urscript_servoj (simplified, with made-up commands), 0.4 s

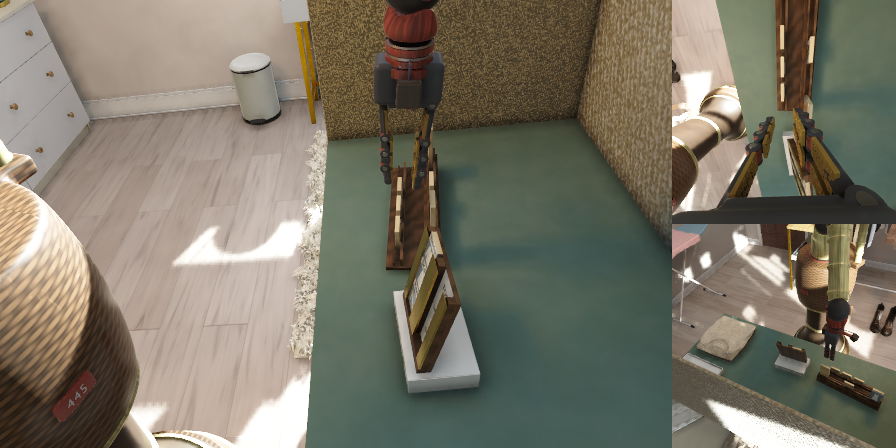R joints -44 36 28 73 1 49 116, 492 459 185, -7 -5 -100, 95 30 -8, 30. Torso joints 299. Camera 691 -162 632, -36 68 -64, 92 38 -12
servoj([-0.7729, 0.6211, 0.4825, 1.2654, 0.0234, 0.8485, 2.0214])
rq_move(197)
set_torso([0.299])

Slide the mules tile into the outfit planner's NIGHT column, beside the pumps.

servoj([-0.8245, 0.6847, 0.5452, 1.2610, 0.0031, 0.6540, 2.1251])
